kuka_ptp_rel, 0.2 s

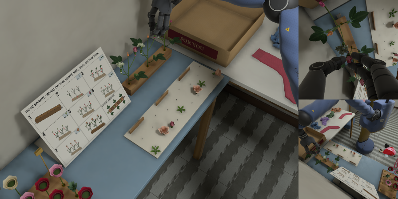R joints 9 127 -57 60 -46 66 -28, 304 -1138 228, 29 7 -95, -11 99 4, 8, tips 0 -18 176, 15 17 178, -15 9 177. Torso joints 473. Base. Camera 730 -60 1183, -22 -58 -78, -94 35 0

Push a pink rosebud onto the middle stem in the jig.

PTP_REL {A1 0.05, A2 0.04, A3 -0.01, A4 0.06, A5 -0.02, A6 -0.04, A7 0.00}
GRIP(21.7)
SET_thumb({thumb_x 0.0, thumb_y -6.6, thumb_z 0.0})
SET_index({index_x 0.0, index_y 6.4, index_z 0.1})
SET_middle({middle_x 0.0, middle_y 11.2, middle_z 0.9})
